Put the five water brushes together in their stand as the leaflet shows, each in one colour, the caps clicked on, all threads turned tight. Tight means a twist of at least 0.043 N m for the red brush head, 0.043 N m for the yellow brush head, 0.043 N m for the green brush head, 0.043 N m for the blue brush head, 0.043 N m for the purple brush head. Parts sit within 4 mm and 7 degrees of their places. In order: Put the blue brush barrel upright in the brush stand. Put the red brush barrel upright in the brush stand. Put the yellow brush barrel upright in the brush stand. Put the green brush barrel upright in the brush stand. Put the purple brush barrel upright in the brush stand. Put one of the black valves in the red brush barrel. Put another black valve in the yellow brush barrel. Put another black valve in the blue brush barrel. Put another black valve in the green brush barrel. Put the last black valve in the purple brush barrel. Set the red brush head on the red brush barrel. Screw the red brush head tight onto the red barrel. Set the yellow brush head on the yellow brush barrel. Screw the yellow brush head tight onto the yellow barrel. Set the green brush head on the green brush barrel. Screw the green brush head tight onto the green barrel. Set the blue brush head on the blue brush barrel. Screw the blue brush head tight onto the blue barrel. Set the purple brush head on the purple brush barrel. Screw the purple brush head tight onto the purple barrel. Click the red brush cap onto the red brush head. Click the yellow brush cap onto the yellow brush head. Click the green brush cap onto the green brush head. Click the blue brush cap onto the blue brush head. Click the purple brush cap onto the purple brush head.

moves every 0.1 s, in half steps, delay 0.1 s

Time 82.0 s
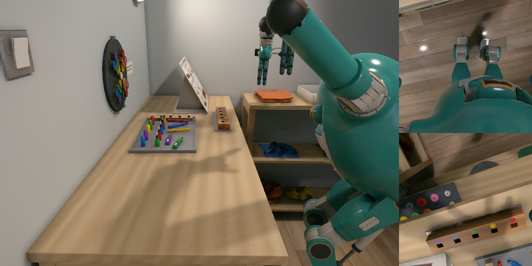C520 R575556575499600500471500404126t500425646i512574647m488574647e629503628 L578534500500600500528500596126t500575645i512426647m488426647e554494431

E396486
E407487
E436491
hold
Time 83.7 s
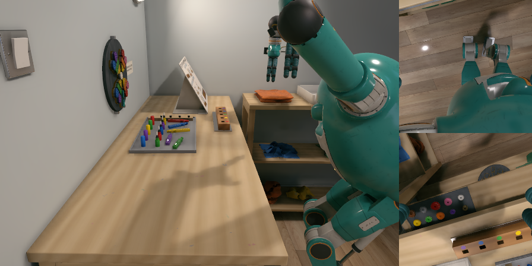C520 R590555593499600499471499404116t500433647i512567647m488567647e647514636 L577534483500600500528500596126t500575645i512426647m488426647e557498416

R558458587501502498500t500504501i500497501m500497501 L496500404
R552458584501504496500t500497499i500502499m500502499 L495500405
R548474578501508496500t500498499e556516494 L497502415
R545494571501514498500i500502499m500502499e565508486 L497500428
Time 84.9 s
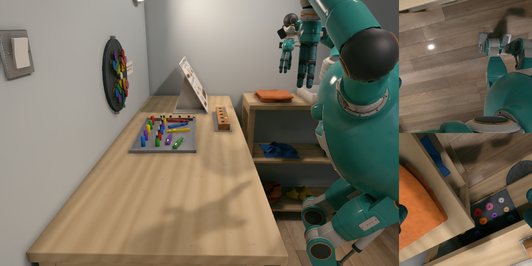C520 R616551630500600500453500412119t500432646i512567647m488567647e685522630 L575534448500600500528500596126t500575645i512426647m488426647e580513383

hold
L500500500 B501501501
B503504505
B507508511
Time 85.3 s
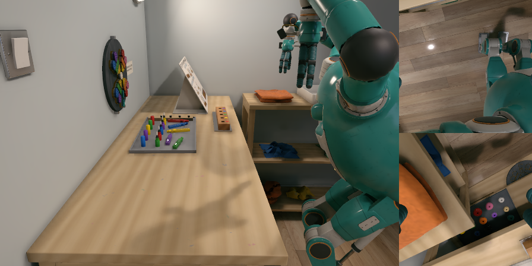C520 R615551629500600500453500412119t500432646i512567647m488567647e684522630 L575534448500600500528500596126t500575645i512426647m488426647e580513383

B511513518
R497500497 B516519525
B519524531
B522528535
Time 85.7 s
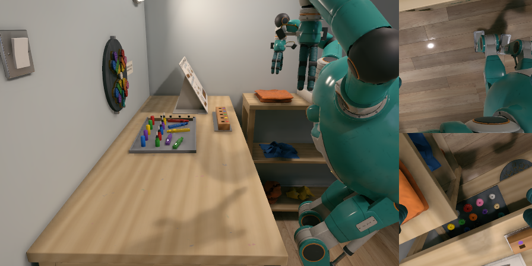C520 R601552622500600500458500409119t500432646i512567647m488567647e672522628 L571534439500600500522500597126t500575645i512426647m488426647e580513376

B525531540
B527533544
B529536547
B530538549
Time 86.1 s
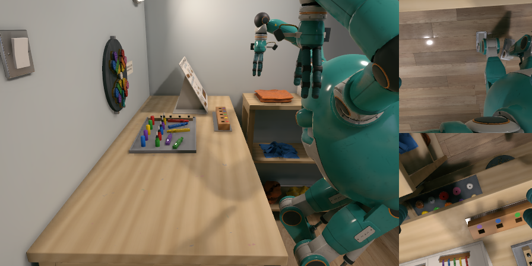C520 R571552604500600500470500405119t500432646i512567647m488567647e643522619 L565534419500600500510500599126t500575645i512426647m488426647e582513358

B530539550
B530538550
B530538549
B529536547
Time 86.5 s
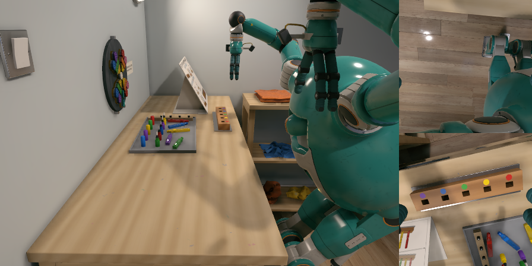C520 R539551578500600500485500401119t500432646i512567647m488567647e608522603 L561534394500600500495500600126t500575645i512426647m488426647e586513336

B527534544
B525531541
B522528537
B520524532
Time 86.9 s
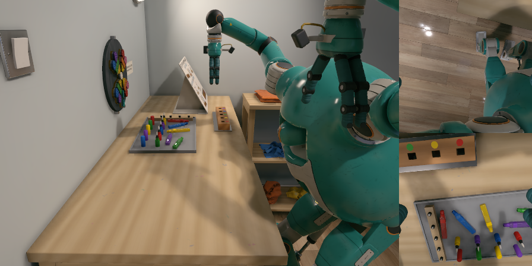C520 R515551551500600500498500400119t500432646i512567647m488567647e579522585 L560534372500600500482500598126t500575645i512426647m488426647e593513318

B516520526
B512515520
B508510513
B504505506
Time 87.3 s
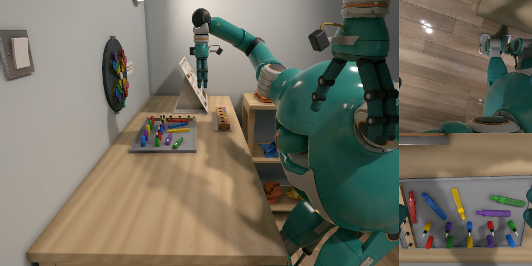C520 R503551535500600500505500400119t500432646i512567647m488567647e563522572 L562534359500600500475500597126t500575645i512426647m488426647e599513307

hold
hold
hold
hold
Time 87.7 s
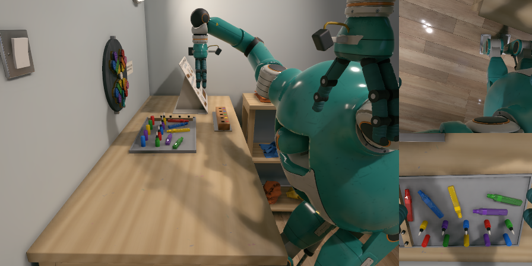C520 R503551534500600500505500400119t500432646i512567647m488567647e561522570 L562534359500600500475500597126t500575645i512426647m488426647e600513305

hold
hold
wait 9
R499504503t500507500i500494500m500494500
R497508503500498500500t500513500i500488500m500488500e506494498
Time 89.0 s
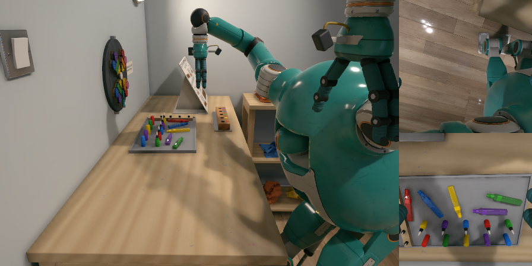C520 R503551534500600500505500400119t500432646i512567647m488567647e561522570 L562534358500600500474500597126t500575645i512426647m488426647e600513305

R496510506i500488500m500488500e508490497
R494510506500498500500t500507500i500489500m500489500e508490497
R493512509500496500500t500504500i500488500m500488500
R493514509500496500500t500504500i500488500m500488500
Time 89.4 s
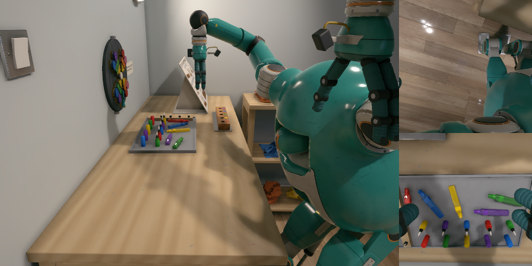C520 R502553535500600500507500400093t500444646i512554647m488554647e563521570 L562534358500600500475500597126t500575645i512426647m488426647e600513305

R491518512500496500500t500506500i500488500m500488500
R489520512500494500500t500508500i500488500m500488500
R488522515500494500500t500509500i500488500m500488500
R486522515500492500500t500509500i500488500m500488500
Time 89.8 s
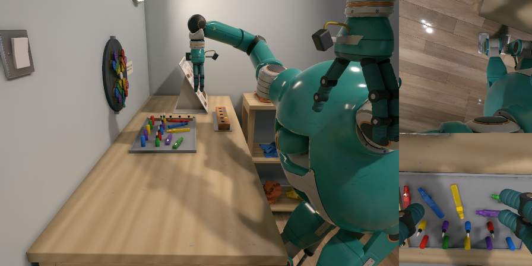C520 R500557538500600500510500401072t500451646i512539647m488539647e563521570 L562534358500600500474500597126t500575645i512426647m488426647e600513305

R484526516500490500500t500509500i500488500m500488500
R483528517501490502500t500511500i500495500m500495500
R482530521500490500500t500512500i500495500m500495500
R481532524500488500500t500512500i500496500m500496500
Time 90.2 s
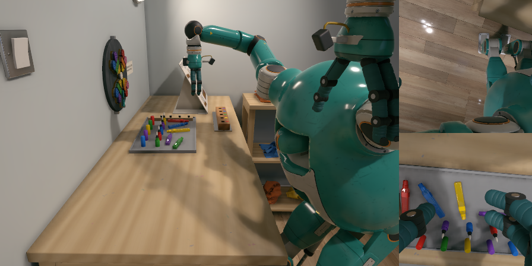C520 R496563541500600500517500401047t500462646i512526647m488526647e563521570 L562534358500600500474500597126t500575645i512426647m488426647e600513305

R480534522500486500500t500503499i500496499m500496499
R482534521500486500500t500510497i500490498m500490498
R480534522500486500500t500504499i500498499m500498499
R480532522501484502500t500510498i500494499m500494499e490508501
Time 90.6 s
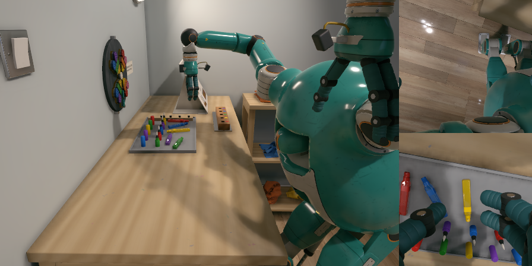C520 R492570546501600500526499404031t500473645i512521646m488521646e562521570 L562534358500600500474500597126t500575645i512426647m488426647e600513305

R480532522501484502500t500500501i500504501m500504501
R480534522500486500500
R480534522500486500500
R480534522500486500500
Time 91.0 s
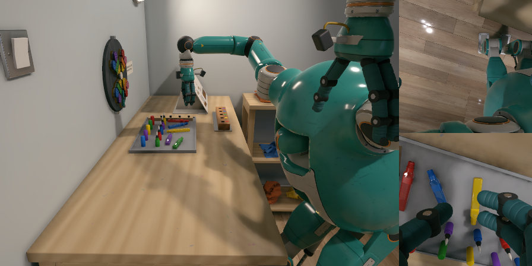C520 R488577551501600500537500407026t500478645i512521646m488521646e560522570 L562534358500600500474500597126t500575645i512426647m488426647e600513305

R480532522501486502500
R482532521501488502500
R484532521500490500500
R485530518500490500500
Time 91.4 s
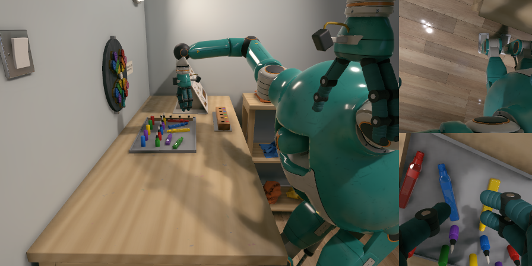C520 R484584555500600500546500411029t500477645i512522646m488522646e557522570 L562534358500600500474500597126t500575645i512426647m488426647e600513305

R486526514500490500500
R489526512501492502500
R491524512501494502500
R493522509500494500500
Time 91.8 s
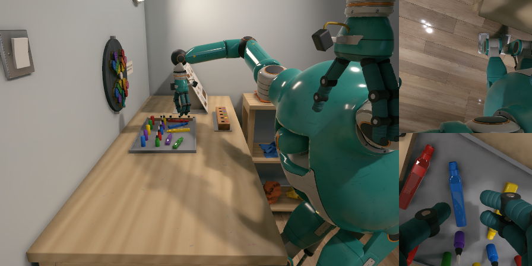C520 R481590559500600500552500415029t500477645i512522646m488522646e554522569 L562534358500600500474500597126t500575645i512426647m488426647e600513305

R494520506500496500500
R495520504500496500500
R499518503
R500514500500498500500
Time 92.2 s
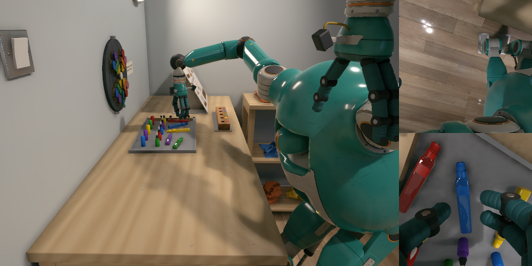C520 R479595560500600500556500417029t500477645i512522646m488522646e552522569 L562534358500600500474500597126t500575645i512426647m488426647e600513305

R500510500
R500508500
hold
hold
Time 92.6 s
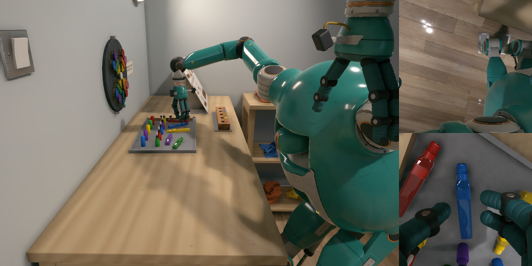C520 R479598560500600500556500417029t500477645i512522646m488522646e552522569 L562534358500600500474500597126t500575645i512426647m488426647e600513305

hold
R498502501
R496504501500498500500
R496508501
R498510501
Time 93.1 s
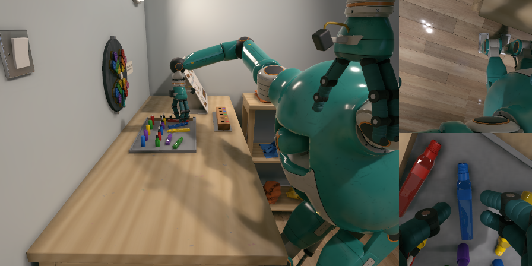C520 R479598561500600500557500418029t500477645i512522646m488522646e551522569 L562534358500600500474500597126t500575645i512426647m488426647e600513305

R498512501
R500512500
R500510500
R500510500
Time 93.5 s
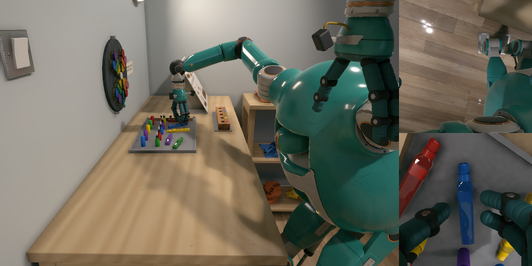C520 R479601561500600500557500418029t500477645i512522646m488522646e550522569 L562534358500600500474500597126t500575645i512426647m488426647e600513305

R500512500
R500512500
R500512500
R500512500
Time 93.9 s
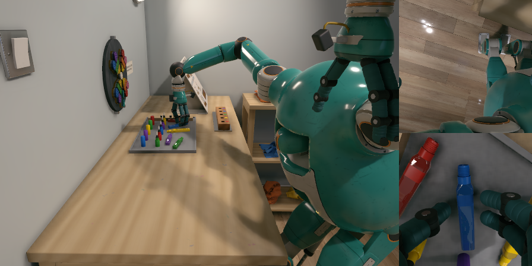C520 R479603561500600500557500418029t500477645i512522646m488522646e550523569 L562534358500600500474500597126t500575645i512426647m488426647e600513305

R500510500
hold
R500500500
hold
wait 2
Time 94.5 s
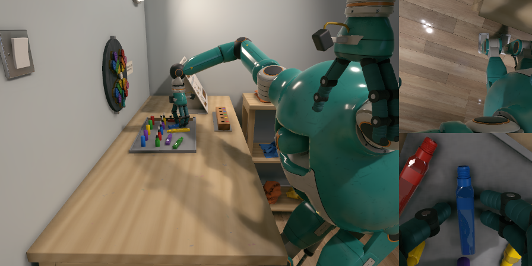C520 R479605561500600500557500418029t500477645i512522646m488522646e549523569 L562534358500600500474500597126t500575645i512426647m488426647e600513305

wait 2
R501500502t500502500i500497500m500497500
Rt500504500i500495500m500496500
Rm500496500
Rt500504500i500495500m500496500
Rt500504500i500495500m500496500
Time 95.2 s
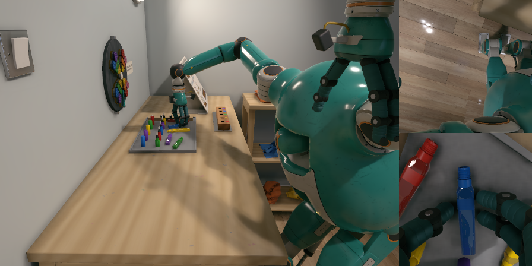C520 R479605561500600500557500418021t500480645i512518646m488519646e549523569 L562534358500600500474500597126t500575645i512426647m488426647e600513305

Rt500504500i500495500m500496500
Rt500504500i500495500m500496500
Rt500499500i500500499m500495500
Rt500502499i500498499m500498499
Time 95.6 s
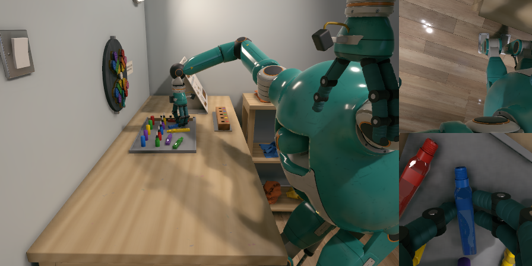C520 R479604561500600500557500418015t500483646i512514647m488515647e549523569 L562534358500600500474500597126t500575645i512426647m488426647e600513305

Rt500509497i500493498m500495498
Rt500516494i500489496m500491496
Rt500516493i500488495m500490495
Ri500487495m500488495
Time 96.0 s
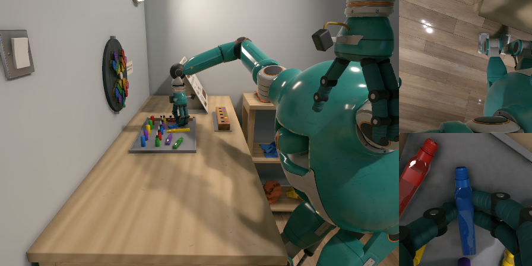C520 R479605561500600500557500418012t500485645i512513646m488514646e549523569 L562534358500600500474500597126t500575645i512426647m488426647e600513305

R500490500
R500476500
R500458500502500499500
R502444499505502496500
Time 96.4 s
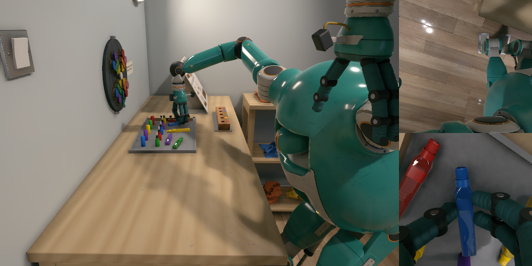C520 R479601561500600500557500418012t500485645i512513646m488514646e550522569 L562534358500600500474500597126t500575645i512426647m488426647e600513305

R518432491512510485500
R539428478516520473500
R555432457516522462500
R562438442514524457500
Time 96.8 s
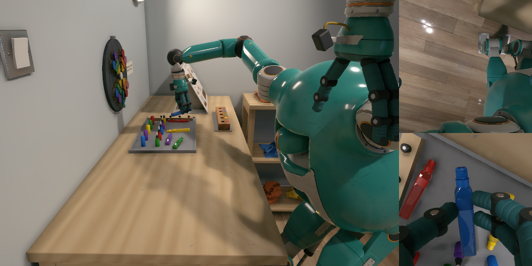C520 R485587558514599508549500413012t500485645i512513646m488514646e550521568 L562534358500600500474500597126t500575645i512426647m488426647e600513305

R561450427512522456500
R557462421510518456500
R538480440507512466500
R518494468502506480500
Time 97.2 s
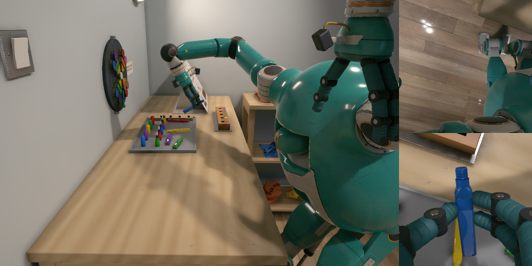C520 R498576543544589512535495407012t500485645i512513646m488514646e542522566 L562534358500600500474500597126t500575645i512426647m488426647e600513305

R510500481499504490500
R508500487499502492500
R508500487499502492500
R507500485500504494500e494494494
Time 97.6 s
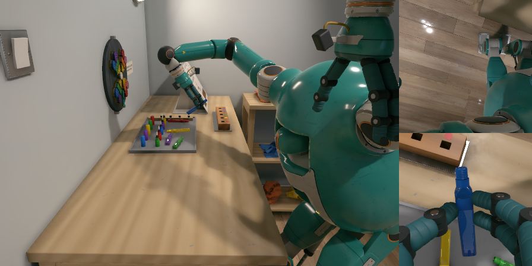C520 R500576539552585511532492406012t500485645i512513646m488514646e538523565 L562534358500600500475500597126t500575645i512426647m488426647e600513305

R507500485500504494500e494492494
R507502485500502494500e491494493
R507502485500502494500e491496493
R507500485500502494500e491496493
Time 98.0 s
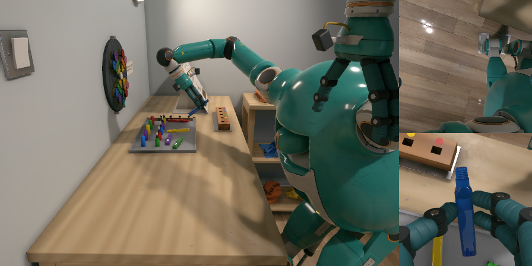C520 R502576536555583510530491405012t500485645i512513646m488514646e536522564 L562534358500600500474500597126t500575645i512426647m488426647e600513305

R508500487499502492500e494496494
R508500487499502492500e494496494
R507500485500504494500e494496494
R510500480499504492500e493480486
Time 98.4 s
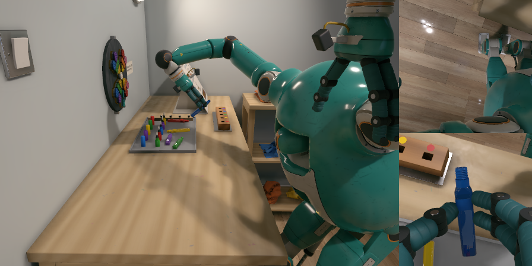C520 R504576533560579508528489405012t500485645i512513646m488514646e534521563 L562534358500600500474500597126t500575645i512426647m488426647e600513305

R520506465494508483500e487446464
R529512450491512475500
R531516443491516474500
R537522438485524469500
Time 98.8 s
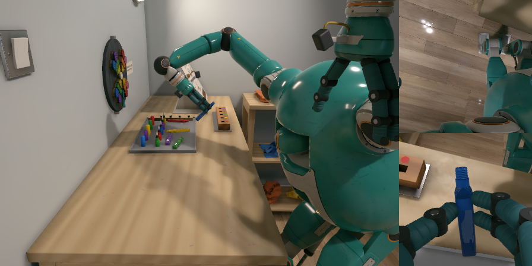C520 R509577524571571501519482404012t500485645i512513646m488514646e531513556 L562534358500600500474500597126t500575645i512426647m488426647e600513305

R540526433480534467500
R538524438475540466500
R531520449475544471500
R521516463474550475500
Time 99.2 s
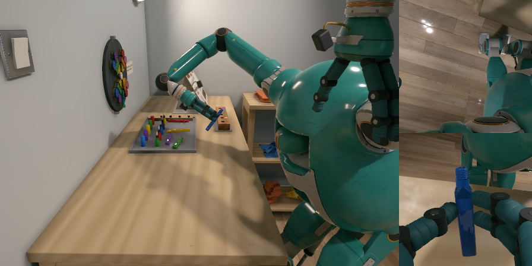C520 R517582510582550473490466407012t500485645i512513646m488514646e526513552 L562534358500600500474500597126t500575645i512426647m488426647e600513305

R512512473477552478500e547584574
R503508484481548481500e569618586
R497506492484544484500e577614573
R492502501486546486500e577588551
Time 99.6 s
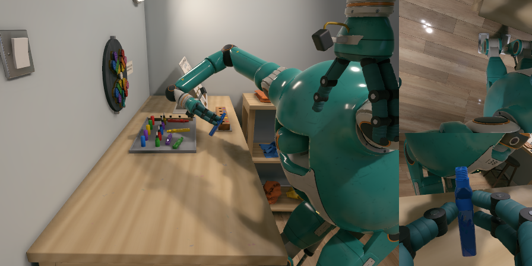C520 R519584504572530438452456424012t500485645i512513646m488514646e535530566 L562534358500600500474500597126t500575645i512426647m488426647e600513305

R488500508486550486500
R485498518486554486500
R484498527486554486500
R482496534486554486500
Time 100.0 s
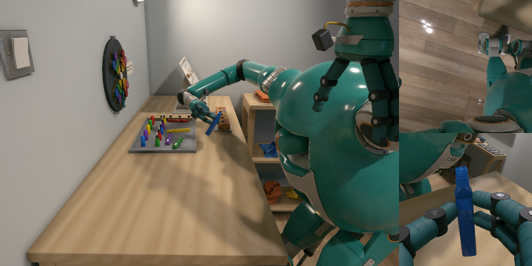C520 R515583506546516413424457452012t500485645i512513646m488514646e553546575 L562534358500600500474500597126t500575645i512426647m488426647e600513305

R482496538488556485500
R482496546488556485500
R485494558488556485500
R489494570490556484500
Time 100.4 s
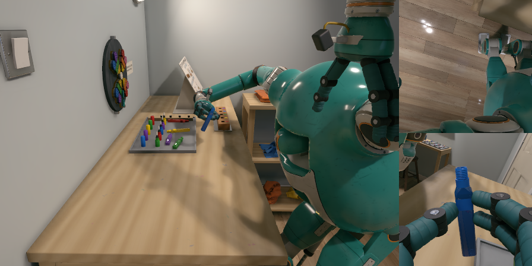C520 R510582515507505400407464491012t500485645i512513646m488514646e574553578 L562534358500600500474500597126t500575645i512426647m488426647e600513305

R493494577490556484500
R497492582491554486500
R503492586492556488500
R509492592492556488500
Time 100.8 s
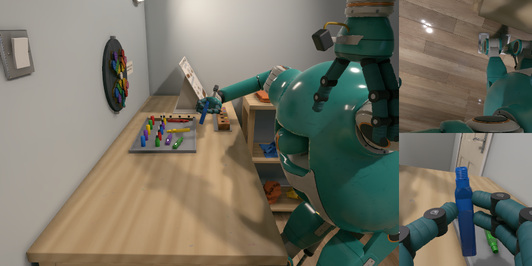C520 R508580532467499406409475533012t500485645i512513646m488514646e594553576 L562534358500600500474500597126t500575645i512426647m488426647e600513305

R518490600490556489500
R527488601490556489500e588492461
R535486600492554490500e591502451
R543484597493552492500
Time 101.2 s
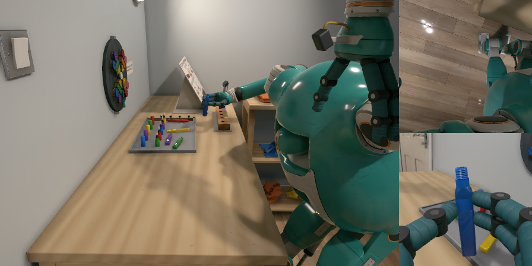C520 R512578554431498428429486569012t500485645i512513646m488514646e613550568 L562534358500600500475500597126t500575645i512426647m488426647e600513305

R548484595491552493500
R554484593492550494500
R559484589494548496500
R562482586494546496500
